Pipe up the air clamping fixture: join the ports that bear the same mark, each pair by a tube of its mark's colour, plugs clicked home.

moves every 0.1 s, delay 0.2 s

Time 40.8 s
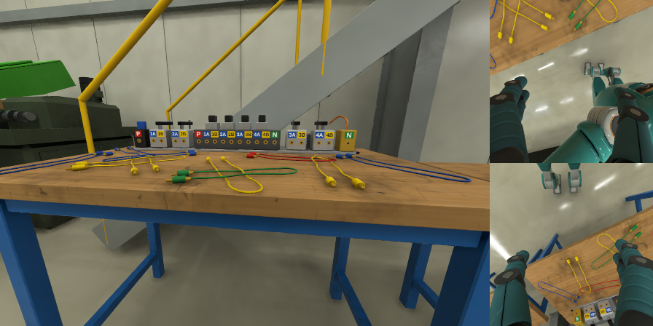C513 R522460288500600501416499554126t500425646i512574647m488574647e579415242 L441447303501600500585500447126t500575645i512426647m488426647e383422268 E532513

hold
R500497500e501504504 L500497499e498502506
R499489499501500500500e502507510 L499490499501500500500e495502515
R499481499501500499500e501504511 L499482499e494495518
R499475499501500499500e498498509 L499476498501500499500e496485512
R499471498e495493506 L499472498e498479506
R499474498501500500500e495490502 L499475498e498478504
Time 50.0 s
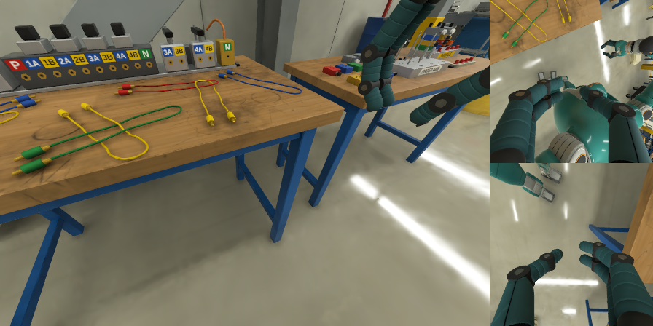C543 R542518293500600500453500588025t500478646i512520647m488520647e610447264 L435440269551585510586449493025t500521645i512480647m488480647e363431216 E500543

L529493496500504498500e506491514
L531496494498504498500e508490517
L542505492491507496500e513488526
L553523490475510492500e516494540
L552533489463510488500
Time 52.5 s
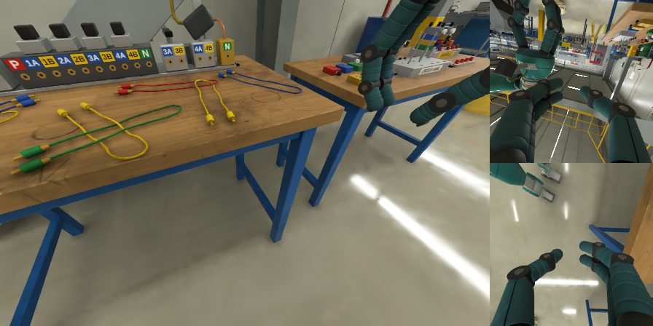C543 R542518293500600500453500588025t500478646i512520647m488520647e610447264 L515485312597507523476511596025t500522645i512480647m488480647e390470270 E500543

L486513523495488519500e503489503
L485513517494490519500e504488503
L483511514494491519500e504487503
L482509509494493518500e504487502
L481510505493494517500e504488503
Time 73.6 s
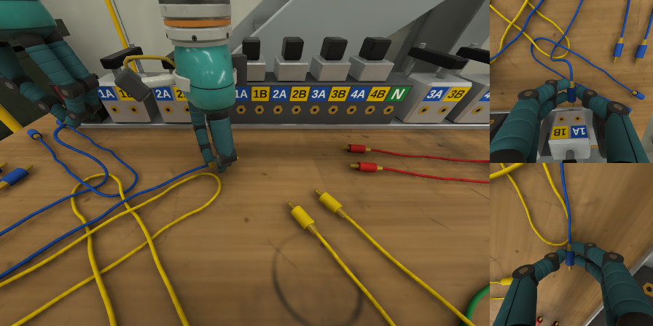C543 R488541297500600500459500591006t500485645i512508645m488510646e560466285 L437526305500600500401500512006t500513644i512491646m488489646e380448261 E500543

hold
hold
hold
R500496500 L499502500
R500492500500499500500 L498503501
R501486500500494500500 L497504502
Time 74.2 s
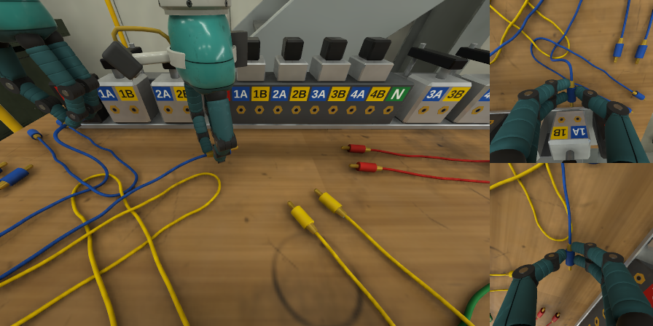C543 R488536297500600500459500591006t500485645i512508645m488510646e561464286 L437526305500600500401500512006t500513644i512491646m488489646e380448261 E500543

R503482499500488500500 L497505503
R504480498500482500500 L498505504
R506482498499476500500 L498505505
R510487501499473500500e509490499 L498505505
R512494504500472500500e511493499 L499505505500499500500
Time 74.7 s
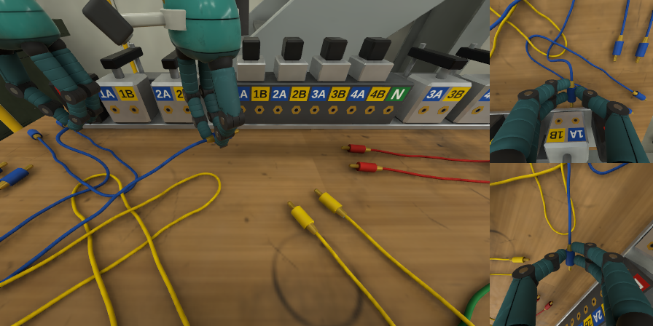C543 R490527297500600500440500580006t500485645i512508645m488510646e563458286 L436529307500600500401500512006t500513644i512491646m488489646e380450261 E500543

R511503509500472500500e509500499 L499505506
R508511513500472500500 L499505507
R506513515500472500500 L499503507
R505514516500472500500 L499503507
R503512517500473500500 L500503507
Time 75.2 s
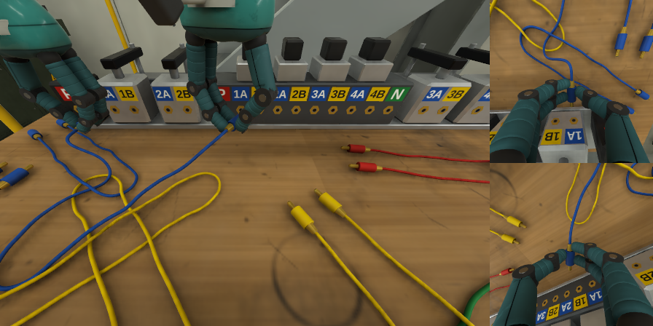C543 R495527301500600500408500538006t500485645i512508645m488510646e567459285 L435531310500600500401500511006t500513644i512491646m488489646e381451263 E500543

R502511517500476501500 L500503507
R502510517500482501500 L500502506
R501508516500488500500 L500502505
R500505512501494500500 L500502504
R500503508501498500500 L499501503
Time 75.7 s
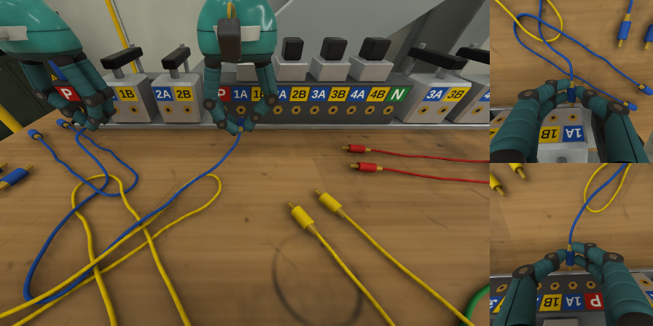C543 R497533309500600500400500499006t500485645i512508645m488510646e567463285 L435533313500600500401500511006t500513644i512491646m488489646e382453264 E500543

R500502504
L500500501
R500500500
hold
hold
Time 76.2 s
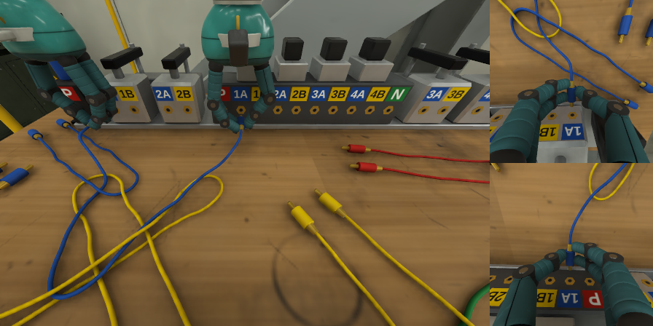C543 R497535313500600500400500493006t500485645i512508645m488510646e565464285 L435533315500600500401500511006t500513644i512491646m488489646e383453265 E500543

R500500502499500500500 L500501502500499500500
R500500505499501500500 L500501504
R500500506 L500501505500499500500
R500500506500501500500 L500501505
R499499506 L500501505500499500500
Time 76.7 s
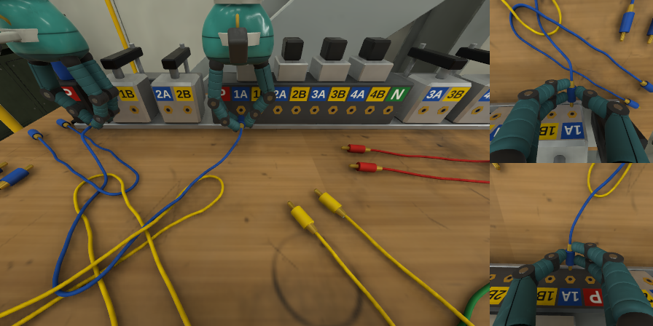C543 R497535315500600499400500494006t500485645i512508645m488510646e564464285 L435533316500600500400500510006t500513644i512491646m488489646e384453266 E500543

R499499506499501500500 L501502505
R500500505 L501502505499499500500
R500500505500501500500 L500501505
R500500506 L500500506500499500500
R499499506 L500500506
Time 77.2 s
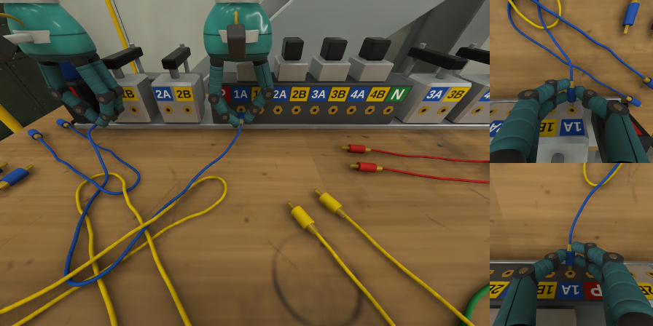C543 R497534318500600499400500496006t500485645i512508645m488510646e563464285 L435534319500600499400500508006t500513644i512491646m488489646e385454267 E500543

R499500505 L500500506
R500500506 L500500506
R501500506 L500500506
R500499507 L500500507
R500499508 L500499508
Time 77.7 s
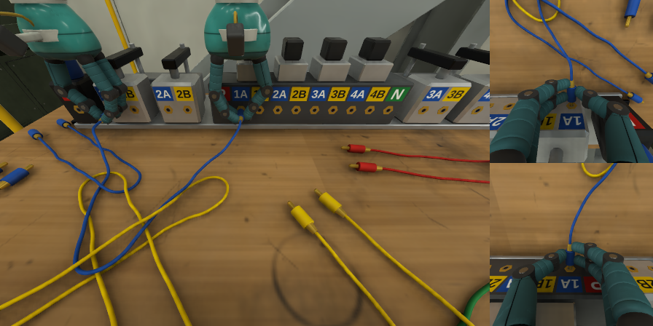C543 R497534321500600498400500496006t500485645i512508645m488510646e561465286 L435534322500600499400500508006t500513644i512491646m488489646e387455269 E500543

R500499510e496496500 L500499509
R500499510e496496500 L500499509
R500499511 L500499511
R500499513 L500500513
R500499515 L500499515
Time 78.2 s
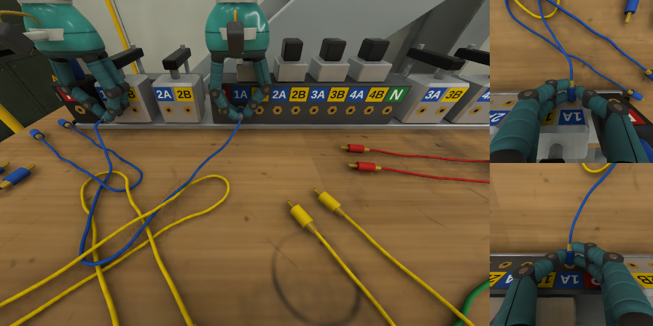C543 R497534323500600498400500496006t500485645i512508645m488510646e559464286 L435534324500600498400500508006t500513644i512491646m488489646e388456271 E500543

R501499516 L500499514
R500498516 L500498515
R500498518 L500498518
R500502504500500500500 L500502504500500500500
L500501503501499500500
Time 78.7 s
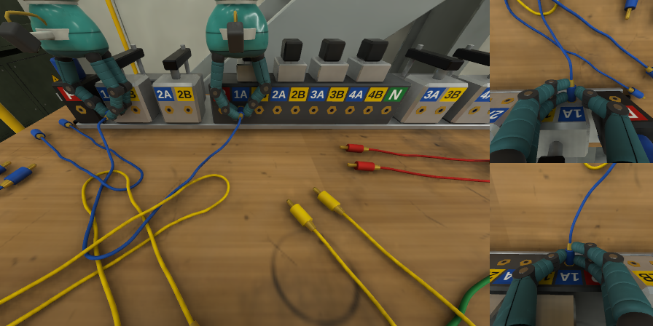C543 R497534325501600497400500496006t500485645i512508646m488509646e558465287 L435534325500600497400500508006t500513644i512490646m488489646e389457272 E500543

hold
hold
hold
hold
R500501503 L500499503502500500500
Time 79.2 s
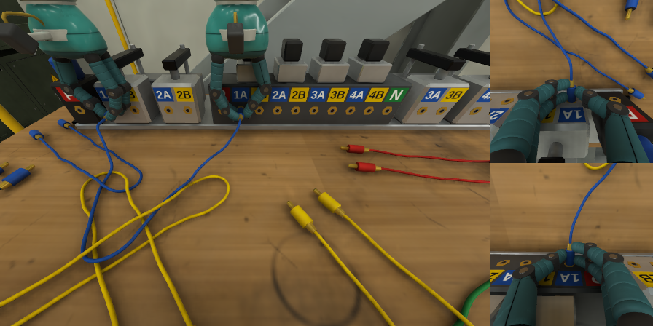C543 R497535324501600497400500495006t500485645i512508646m488509646e558465286 L435534324500600498400500507006t500513644i512490646m488489646e389457271 E500543

R500501502 L500499502
hold
L500499502
hold
hold
R500500501
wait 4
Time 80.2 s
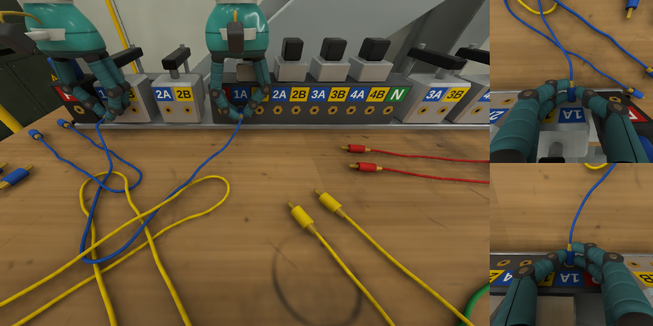C543 R497535323501600497400500496006t500485645i512508646m488510646e559465286 L435534324500600499400500507006t500513644i512490646m488488646e388456270 E500543

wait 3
Rt500527485m500480490 Lm500521490
Rt500519491i500489494m500487494 Lt500482491i500513494m500514494
Rt500506498i500501499m500500499 Lt500496498i500500499m500502499
Rt500496501i500509501m500508501 Lt500505501i500492501m500494501
Rt500495501i500510501m500508501 Lt500506501i500492500m500494500
Rt500495501i500509501m500508501 Lt500506501i500492500m500494500
Ri500504500 Li500497500m500495500
R500500500t500499500i500501500m500504500 Lt500501500
R500499500t500501500 L500499500
R500496500 L500495499
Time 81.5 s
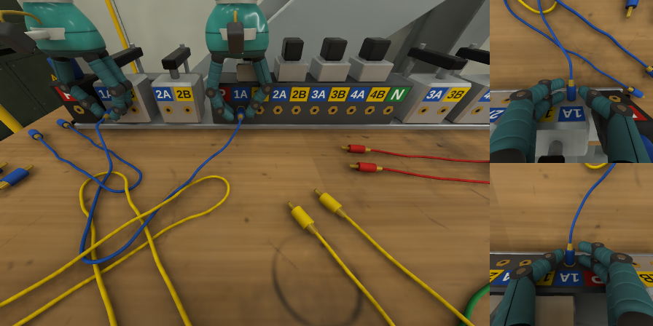C543 R497535323501600497400500496021t500480646i512519647m488519647e559465286 L435534324500600499400500508021t500520646i512481646m488482646e388456270 E500543

R500492499t500498500i500502500m500503500 L500491498t500502500i500498500m500497500
R500490498 L500487496m500498500
R500490496m500501500 L500483492m500499500
R500486493m500498500 L499476487m500501500
R500482491 L498473481500499500500
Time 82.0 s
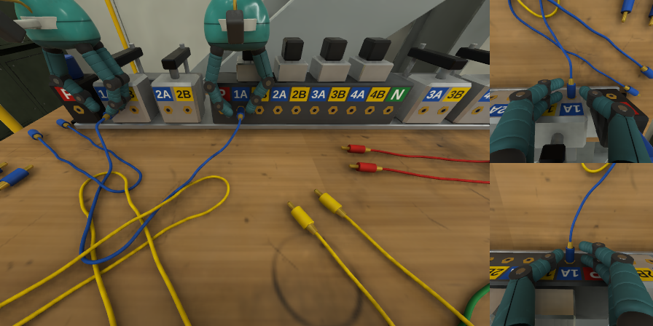C543 R497532323501600497400500496025t500479646i512520646m488522647e559463286 L435530323500600499400500508024t500521646i512480646m488478647e387454269 E500543

R501481489 L495476475500494500500
R500482487501500500500 L488483475500488500500
R500485484 L476492486500480500500
R500488482 L466499500500475500500
R497491480 L462504508499472500500e490497487
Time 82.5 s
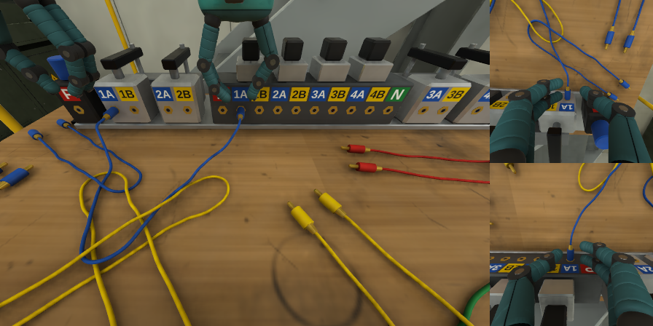C543 R497522317500600498400500496025t500478646i512521646m488521647e564457285 L431518312500600500400500494025t500522646i512480646m488479647e378447258 E500543

R495493480500500500500 L463505511500471500500
R492495480e499493500 L463505512500471500500
R490497480 L463507511500472500500
R488499481501500500500 L465512510500474500500
R487500482 L468518509500477501500
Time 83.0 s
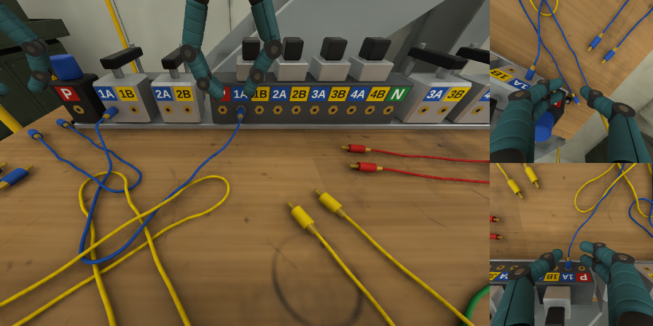C543 R494518307500600499400500496025t500478646i512521646m488521647e565455285 L412519316500600500414500448025t500522646i512480646m488479647e374446253 E500543

R487500483 L475523508501482501500
R489500485 L481525506501488500500
R492500489 L488520504
R495500493 L494513502
R498500497 L498506501
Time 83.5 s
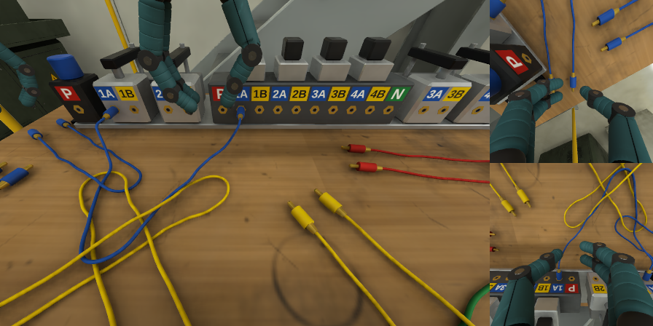C543 R487517297500600500400500496025t500478646i512521646m488521647e561454286 L397529321501600500440500420025t500522646i512480646m488479647e372451253 E500543

hold
L500500500
hold
L500501500500499500500
R504500500 L502505499500497501500
R508500500 L504510498500495501500
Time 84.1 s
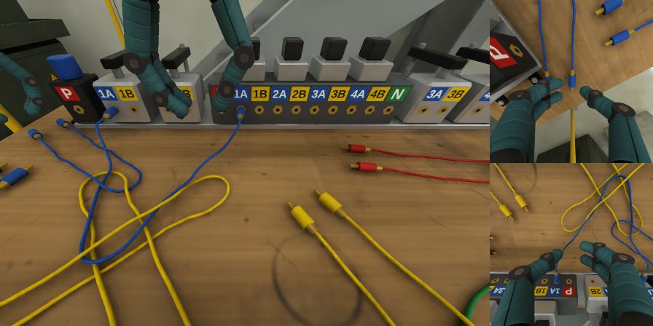C543 R486517295500600499400500496025t500478646i512521646m488521647e560454286 L395533322501600500441501419025t500522646i512480646m488479647e372453253 E500543

R513500500 L504514498500495500500
R517500500 L503516498500496500500e503504504
R519500500 L502516499500497500500
R519500500 L501513500500499500500t500495500i500504500m500505500
R519501500500500500500 L500513499
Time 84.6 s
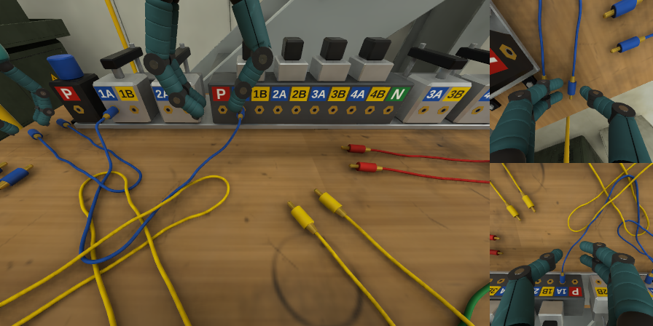C543 R491518295500600499400500496025t500478646i512521646m488521647e565454285 L396539321500600500447500415025t500522646i512480646m488479647e373455254 E500543

R519500500 L500509500t500495500i500505500m500505500
R519499500 Lt500495500i500505500m500505500
R518500500 Lt500495500i500504500m500505500
R518500500 L500504500t500495500i500505500m500505500
R519500501 Lt500497500i500505500m500502500
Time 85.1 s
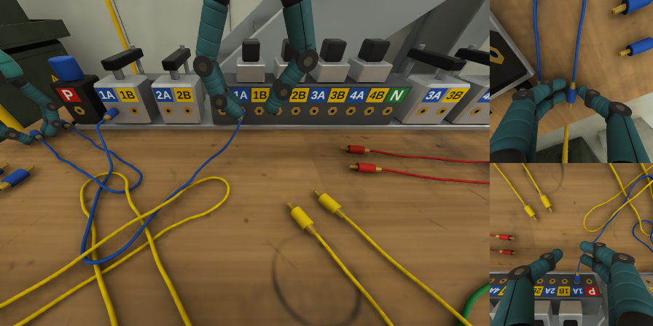C543 R503518295500600500400500496025t500478646i512521646m488521647e577454283 L396544321500600500448500415014t500517646i512486646m488485647e374457255 E500543

R519500501 Lt500499499i500505500m500499500
R518500501e517496495 Li500505500
R518500501e517495494 Lt500492497i500504498m500505498
R518500500 Lt500480492i500511495m500514495
R518499500 Lt500471486i500518491m500521491
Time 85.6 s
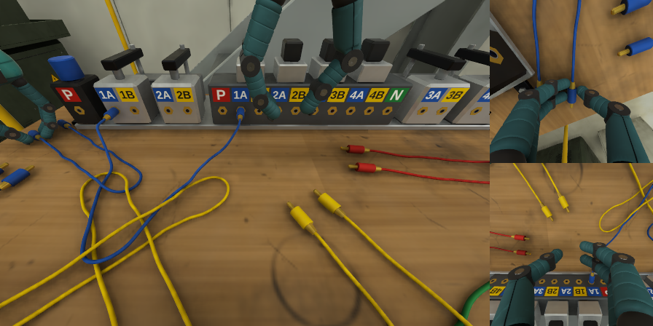C543 R513518295500600500400500496025t500478646i512521646m488521647e587453280 L397544321500600500448500415011t500517646i512491647m488487646e374457255 E500543

R519500500 L500502500t500471484i500520489m500522489
R519500500 L500498500
R518500501 L501492500
R518499500 L501481500
R519500500 L504472499500501500500
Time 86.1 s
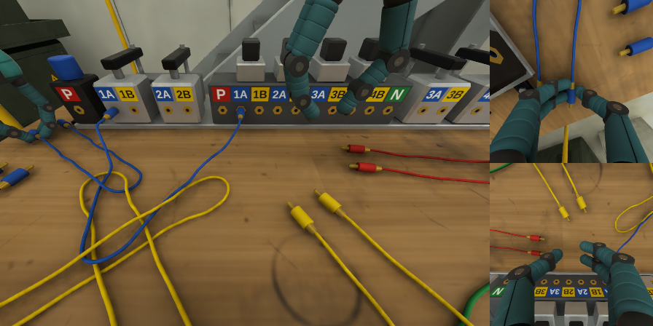C543 R523518294500600500400500496025t500478646i512521646m488521647e595453276 L397544321500600500448500415006t500513645i512491646m488488646e374457255 E500543

R519500500 L519466496500504500500
R519501500 L537466493500508500500
R519501500 L551476490500513500500e508487509
R519500500 L559487489499516500500e513492516
R519500500 L562492488499518500500e517497520
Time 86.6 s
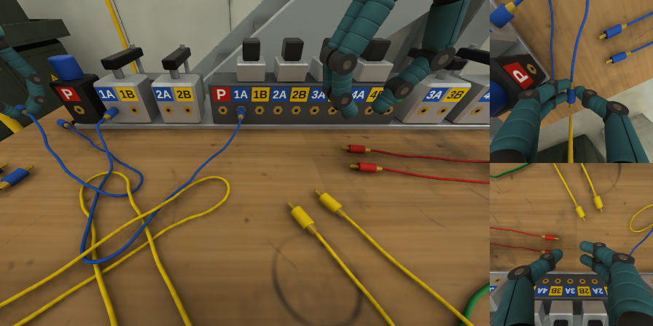C543 R533518294500600500400500496025t500478646i512521646m488521647e604452270 L405529319500600501442500418006t500513645i512491646m488488646e373450254 E500543

R519500500 L562492488500519500500e520498522
R519500499 L562493488500519499500e524499524
R519501499 L563495488499519499500e528501527
R519500501 L563496490500519500500e533502529
R519501500 L563501492500519500500e539505530
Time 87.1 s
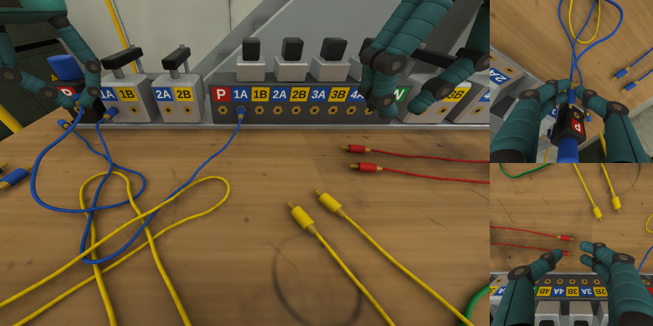C543 R544518294500600500400500496025t500478646i512521646m488521647e611451264 L439523312500600500418500442006t500513645i512491646m488488646e383448264 E500543

R518499500 L563504497500519499500e544507529
R518499500 L563508500500519499500e549509527
R519501500 L563512499500519499500e553512524
R519500500 L563511500500519499500e555511520
R519500500 L563510500500518500500
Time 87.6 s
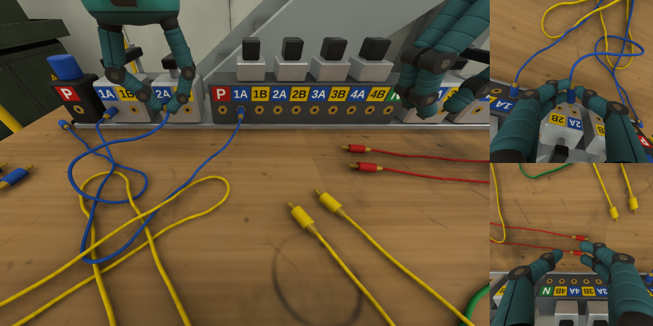C543 R555517294500600500400500496025t500478646i512521646m488521647e619449255 L477525308500600500402500479006t500513645i512491646m488488646e412452282 E500543

R519501500 L561512501500515500500
R518500500 L556512509500511499500
R515500500 L545513516500508499500
R511500500 L526511519
R507500500 L510508519
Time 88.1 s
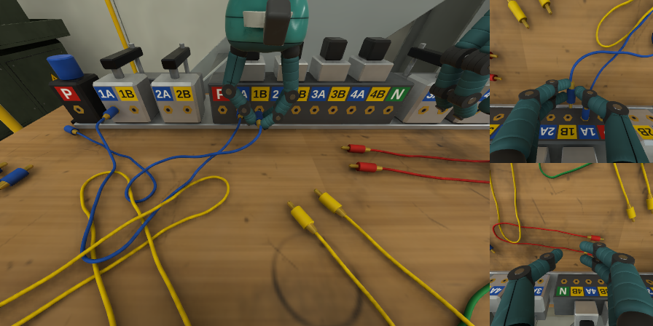C543 R565518294500600500400500496025t500478646i512521646m488521647e623448249 L508530309500600499400500506006t500513645i512491646m488488646e437458287 E500543

L501505512
hold
hold
L500499500501500500500
hold
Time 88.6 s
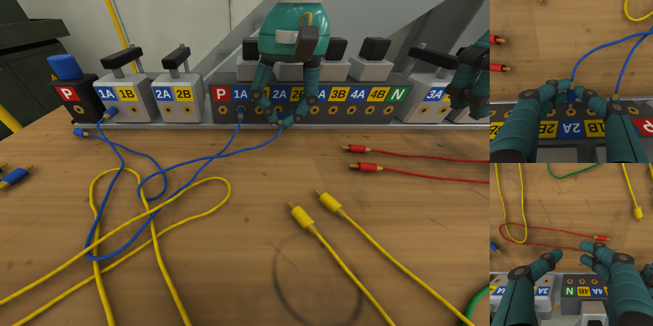C543 R568517294500600500400500496025t500478646i512521646m488521647e625448247 L515534316500600499400500509006t500513645i512491646m488488646e447462287 E500543

L500500501500499500500
L501500503499496500500
L502500504499494500500
L501500505
L501500505500498500500
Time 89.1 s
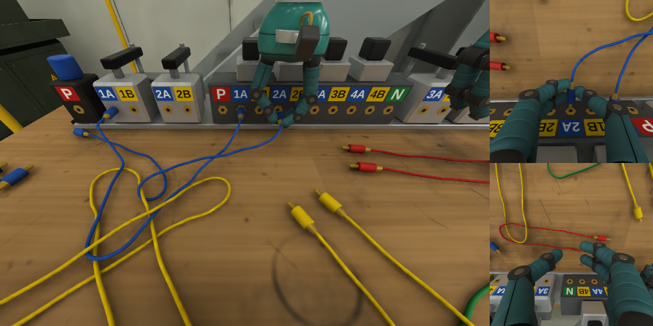C543 R568517294500600500400500496025t500478646i512521646m488521647e625448247 L515534317500600500400500506006t500513645i512491646m488488646e448462287 E500543

L500500505
L500500506
L500500506
L500499507
R501501500 L500499508
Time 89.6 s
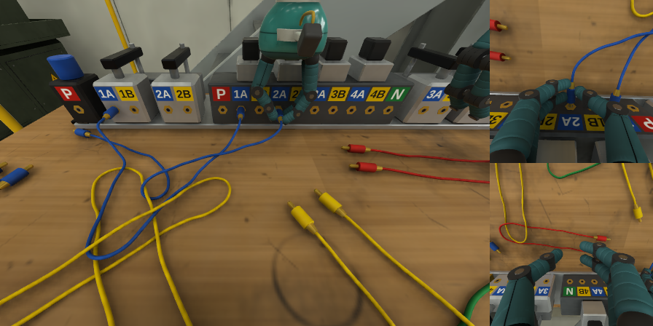C543 R568517294500600500400500496025t500478646i512521646m488521647e625448247 L515534319500600499400500502006t500513645i512491646m488488646e449463286 E500543

L500499508
L500499509
L500499511
L500498511
R500500501 L500498512e505496499
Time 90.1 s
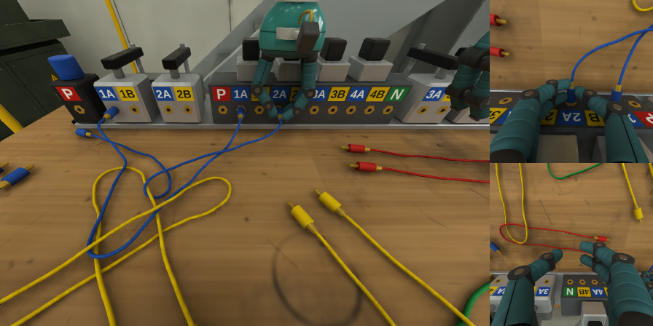C543 R568518294500600500400500496025t500478646i512521646m488521647e625448247 L515534322500600498400500502006t500513645i512492646m488488646e451463286 E500543

L500498514
L500497516
L500501502500500500500t500475486i500517491m500519491
L500500502501499500500t500479489i500514493m500515493
Lt500483492i500511495m500513495
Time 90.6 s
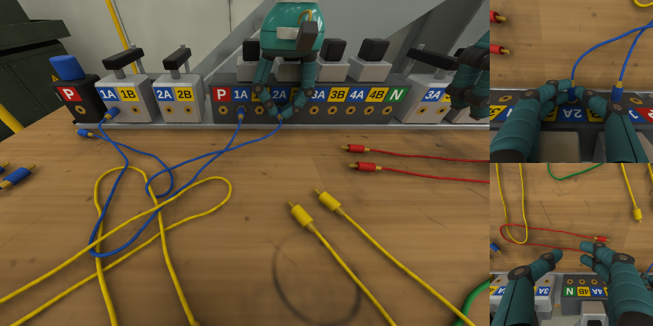C543 R568517294500600500400500496025t500478646i512521646m488521647e625448247 L516534323500600498400500504005t500513645i512492645m488489646e453463286 E500543

R500500500 L500500503t500487495i500508497m500509497
Lt500491497i500505499m500506498
Lt500495499i500501500m500503499
Lt500495498
L499500502501499499500i500502499
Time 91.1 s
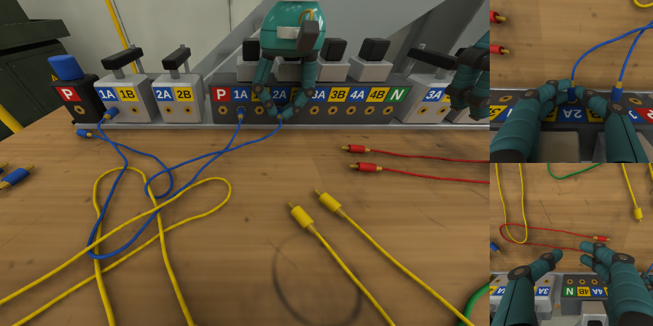C543 R568517294500600500400500496025t500478646i512521646m488521647e625448247 L516534322499600498400499503007t500514645i512492646m488489646e452463286 E500543

L499500500
hold
hold
hold
Lt500496499i500502499m500503499
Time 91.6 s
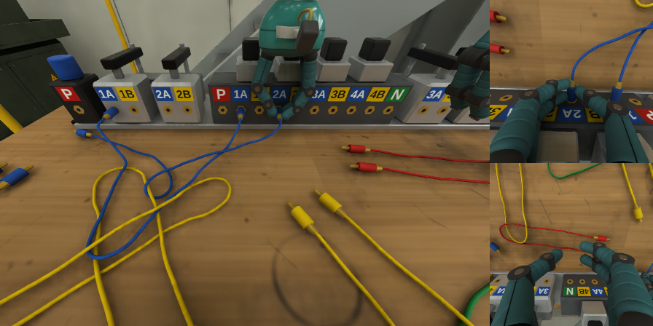C543 R568517294500600500400500496025t500478646i512521646m488521647e625448247 L515534322500600499400500502008t500515646i512491646m488487647e451462286 E500543

Lt500499500i500501500m500501500
Lt500501500i500499500m500499500
Lt500502500i500498500m500498500
Lt500504500i500496500m500496500
Lt500505500i500495500m500496500
Lt500502500m500496500
Li500498500m500496500
L500499500
L500495499
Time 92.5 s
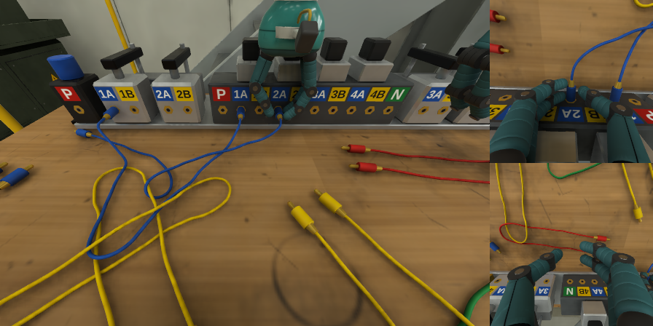C543 R568517294500600500400500496025t500478646i512521646m488521647e625448247 L515534322500600499400500502017t500519646i512486646m488484647e451462286 E500543

L500490497t500504500i500494500m500494500
L500483493t500513500i500485500m500487500
L500476487t500516500i500482500m500486500
L498468475501500500500
L491467466e475474501
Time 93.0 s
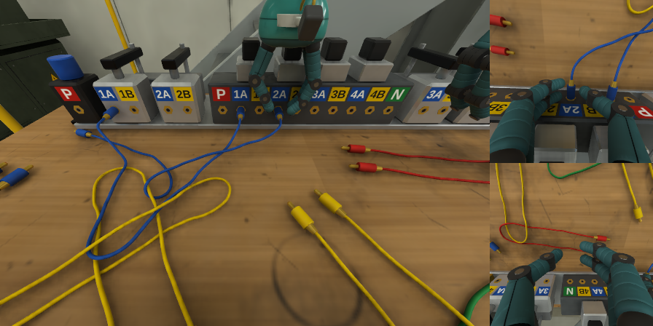C543 R568517294500600500400500496025t500478646i512521646m488521647e625448247 L515529321500600499400500502028t500523646i512480646m488476647e449460286 E500543

L471478472501502500500e459479499
L450491484501503500500e445489496
L440498494501504499500e440495492
L438502499501506499500e441497488
L438503500501507500500
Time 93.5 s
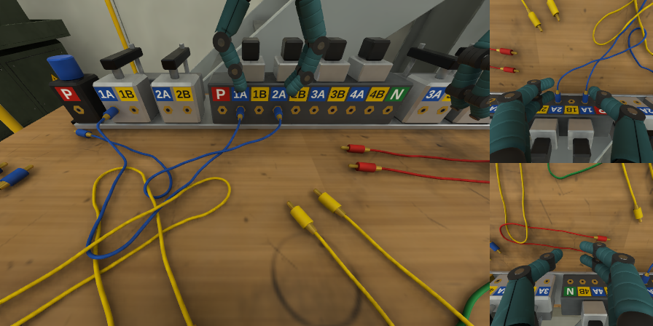C543 R568517294500600500400500496025t500478646i512521646m488521647e625448247 L503516308501600502400501505052t500535646i512466646m488466647e431449286 E500543

L439502500501507501500
L439500501501507500500
L438501500501507500500
R500500500 L438502500501507500500e455495468
L439502501501507500500
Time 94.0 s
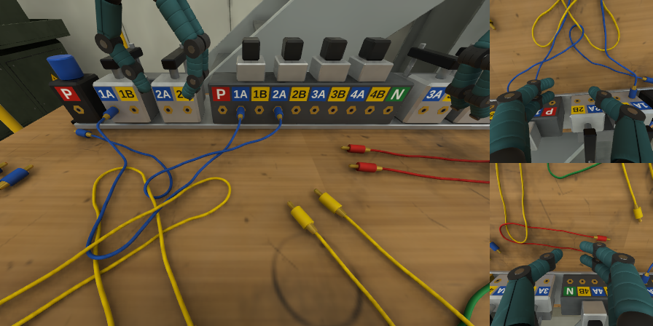C543 R568517294500600500400500496025t500478646i512521646m488521647e625448247 L469517308502600505401502517052t500535646i512466646m488466647e399449276 E500543

L439502501501506501500
L440503502501506501500
L442506508501506500500
L446511515501506500500
L459523520502505500500e493507492
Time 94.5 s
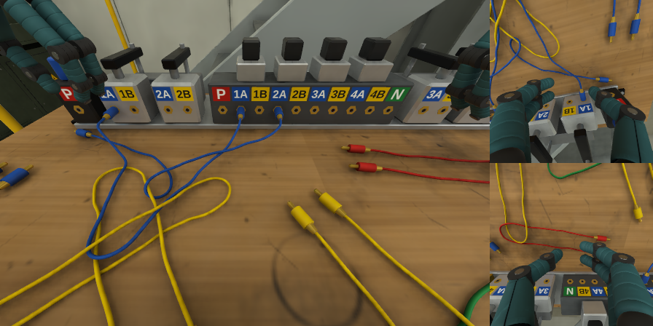C543 R568517294500600500400500496025t500478646i512521646m488521647e625448247 L435518309503600507404501529052t500535646i512466646m488466647e377447258 E500543

L473531521
L487529515
L496521508
L499511503
L500503501501500500500
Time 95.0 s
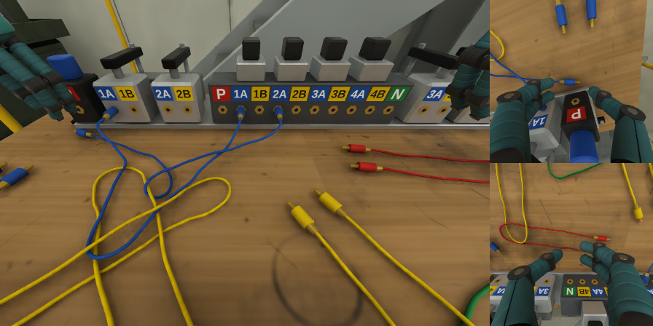C543 R568517294500600500400500496025t500478646i512521646m488521647e625448246 L416530319504600509407501536052t500535646i512466646m488466647e373452254 E500543

hold
hold
L502504502500499500500t500499500m500501500
L504509505500498500500t500496499i500503500m500503499
L504513505t500497500m500503500
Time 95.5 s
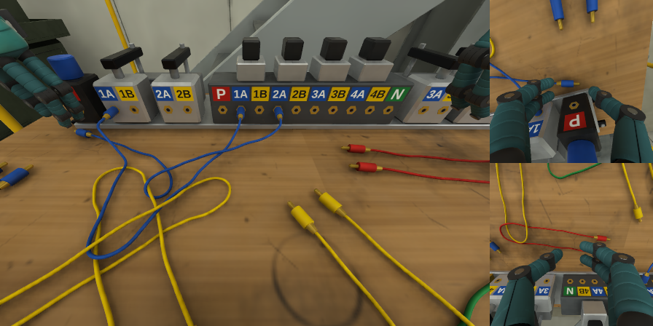C543 R568517294500600500400500496025t500478646i512521646m488521647e625448247 L415533320504599510407500536052t500535646i512466646m488466647e373453254 E500543

L502515504t500497500
L501516503t500500501i500500501m500500501
L500514501t500501500i500501500m500501500
L500510500t500501500
L500506500t500495500i500505500m500505500
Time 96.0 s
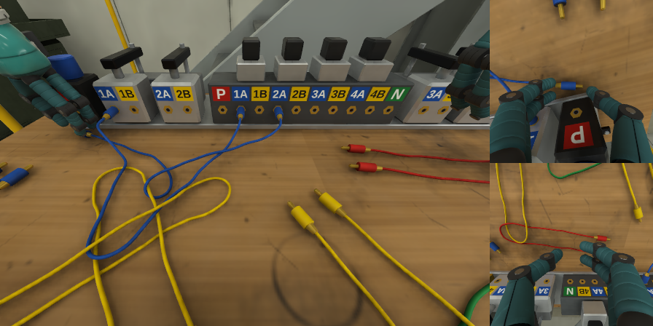C543 R568517294500600500400500496025t500478646i512521646m488521647e625448247 L417540322504599510406500534046t500532646i512469647m488468647e375457257 E500543

Li500505500m500505500
Lt500494500i500505500m500505500
Lt500494500i500505500m500505500
Lt500494500i500505500m500505500
Lt500499500i500505500m500505500
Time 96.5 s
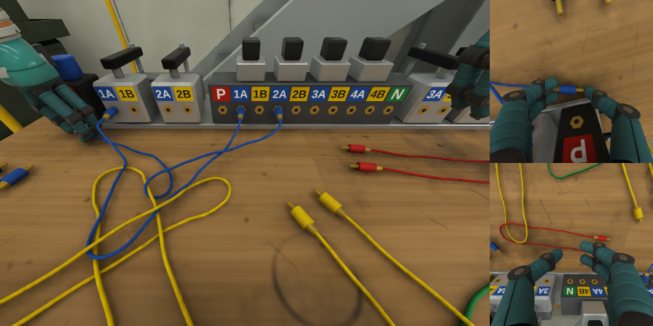C543 R568517294500600500400500496025t500478646i512521646m488521647e625448247 L417543322504599510406500534037t500528646i512473647m488473647e376459258 E500543

Lt500497499i500501499m500502499
Lt500493498i500503499m500504499
Lt500489497i500505498m500506498
Li500506498m500507498
Lt500490497i500507498m500508498
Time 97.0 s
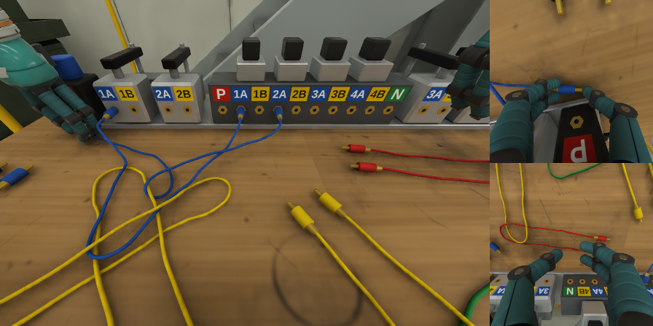C543 R568517294500600500400500496025t500478646i512521646m488521647e625448247 L417543322504599510406500534032t500525646i512476647m488476647e376459258 E500543

hold
hold
Lt500497499i500503500m500504499
L499503499t500499499i500502500
L499502495500502500500t500497499i500503500m500503499
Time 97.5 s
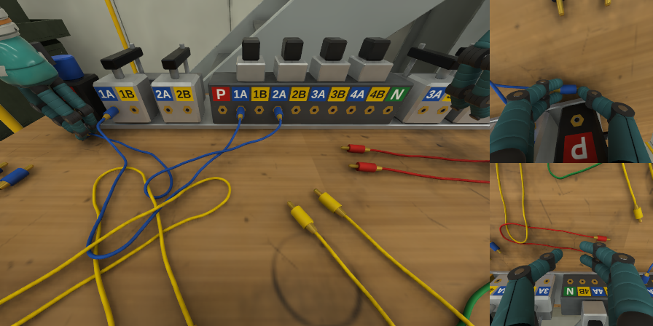C543 R568517294500600500400500496025t500478646i512521646m488521647e625448247 L417542322504599510406500534022t500518644i512479645m488479646e375459258 E500543

L498501489500506500500t500495499i500505499m500505499
L498501483500509500500
L498501479499511500500
L499501480499511500500t500493498m500505499
L499501484500509500500t500494498i500503499m500503499e494494491
